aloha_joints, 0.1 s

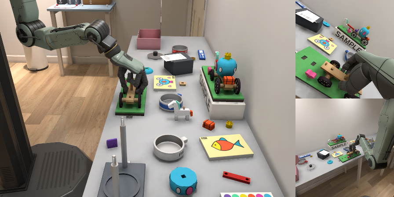R joints 37 -1 106 14 -72 -24, 490 -232 62, -3 1 -100, 97 -24 -3, 26, tips 20 33 149, 31 77 150, 8 78 150, -14 52 67. Torso joints 718. Base. Camera 382 -1191 558, 15 86 -49, 98 -17 0
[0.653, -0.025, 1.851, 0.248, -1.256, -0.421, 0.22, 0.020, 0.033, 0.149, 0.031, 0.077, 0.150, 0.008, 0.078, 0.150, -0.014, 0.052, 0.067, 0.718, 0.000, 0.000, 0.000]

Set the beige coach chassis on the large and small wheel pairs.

[0.651, -0.024, 1.849, 0.246, -1.257, -0.420, 0.09, 0.021, 0.035, 0.148, 0.031, 0.075, 0.150, 0.008, 0.076, 0.149, -0.014, 0.052, 0.067, 0.718, 0.000, 0.000, 0.000]
